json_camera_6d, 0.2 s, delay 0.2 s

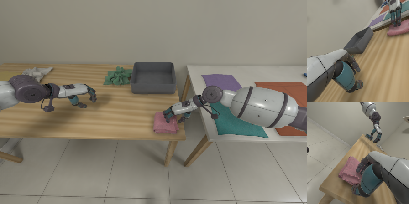R 123 107 673, -17 64 75, -98 -14 -11, 49, tips 21 23 153, 30 93 155, 6 93 154. L -364 3 647, 0 52 86, -64 66 -40, 31, tips 22 -33 153, 30 -84 154, 6 -84 154. Base. Head 0 49. Camera 1394, 0 -66 -75
{"right": {"position": [0.123, 0.107, 0.673], "rotation": [-0.029, 0.758, -0.652, -0.984, -0.136, -0.114], "gripper": 0.049, "thumb": [0.021, 0.023, 0.153], "index": [0.030, 0.093, 0.155], "middle": [0.006, 0.093, 0.154]}, "left": {"position": [-0.364, 0.003, 0.647], "rotation": [0.767, 0.548, -0.333, -0.641, 0.657, -0.397], "gripper": 0.031, "thumb": [0.022, -0.033, 0.153], "index": [0.030, -0.084, 0.154], "middle": [0.006, -0.084, 0.154]}, "base": [0.000, 0.000, 0.000], "head": [-0.001, 0.851]}

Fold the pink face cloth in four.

{"right": {"position": [0.123, 0.115, 0.683], "rotation": [-0.029, 0.758, -0.652, -0.984, -0.136, -0.114], "gripper": 0.050, "thumb": [0.021, 0.023, 0.153], "index": [0.030, 0.093, 0.155], "middle": [0.006, 0.093, 0.154]}, "left": {"position": [-0.364, 0.003, 0.647], "rotation": [0.767, 0.548, -0.333, -0.641, 0.657, -0.397], "gripper": 0.031, "thumb": [0.022, -0.032, 0.153], "index": [0.030, -0.085, 0.154], "middle": [0.006, -0.084, 0.154]}, "base": [0.000, 0.000, 0.000], "head": [-0.002, 0.851]}
